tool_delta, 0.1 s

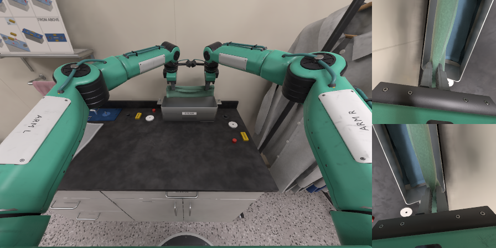R 125 326 703, 1 94 34, 0 -34 94, 10. L -75 325 700, -1 94 33, -1 33 -94, 8. Base. Head 0 41. Camera 538, 0 66 75, 100 0 0

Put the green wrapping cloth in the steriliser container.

R500508520497500500495 L500492521503500500496 B500500500
